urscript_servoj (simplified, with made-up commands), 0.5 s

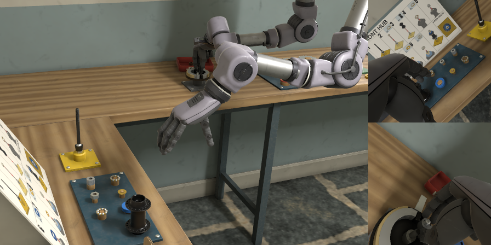R joints -12 6 97 -34 -81 87, 343 -413 847, 1 -4 -100, 15 -99 4, 17, tips 15 29 124, 22 63 126, 5 60 125, -12 42 56, -28 40 51. L joints 22 22 83 23 -68 -3, 593 425 960, 0 0 -100, -100 0 0, 96, tips 15 12 123, 26 -105 124, 5 -106 125, -16 -106 122, -40 -102 103. Torso joints 570. Base. Camera 860 1470 1524, -22 -88 -43, -97 22 5
right: servoj([-0.2016, 0.0977, 1.6993, -0.5939, -1.4211, 1.5139])
right: rq_move(210)
right: set_thumb([0.015, 0.029, 0.124])
right: set_index([0.022, 0.063, 0.126])
right: set_middle([0.005, 0.060, 0.125])
right: set_ring([-0.012, 0.042, 0.056])
right: set_little([-0.028, 0.040, 0.051])
left: servoj([0.3763, 0.3814, 1.4405, 0.3985, -1.1801, -0.0521])
left: rq_move(0)
left: set_thumb([0.015, 0.012, 0.123])
left: set_index([0.026, -0.105, 0.124])
left: set_middle([0.005, -0.106, 0.125])
left: set_ring([-0.016, -0.106, 0.122])
left: set_little([-0.040, -0.102, 0.103])
set_torso([0.570])
set_base([0.000, 0.000, 0.0000])

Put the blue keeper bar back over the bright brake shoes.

right: servoj([-0.2015, 0.1084, 1.8251, -0.5770, -1.5260, 1.4457])
right: rq_move(183)
right: set_thumb([0.015, 0.025, 0.125])
right: set_index([0.022, 0.068, 0.126])
right: set_middle([0.005, 0.067, 0.125])
right: set_ring([-0.012, 0.040, 0.065])
right: set_little([-0.027, 0.038, 0.059])
set_base([0.000, 0.000, -0.0001])
